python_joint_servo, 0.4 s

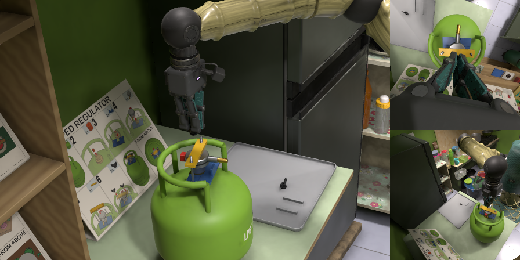R joints 128 19 73 80 126 94 -119, 752 30 403, -1 -1 -100, 6 100 -1, 4. Torso joints 492. Camera 130 1133 1167, 41 -74 -53, -89 -45 -7
arm.servo_j([2.242, 0.325, 1.273, 1.403, 2.204, 1.645, -2.083])
arm.gripper.move(0.004)
torso.move(0.492)

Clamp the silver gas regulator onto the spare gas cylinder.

arm.servo_j([2.210, 0.250, 1.267, 1.324, 2.191, 1.620, -2.051])
arm.gripper.move(0.000)
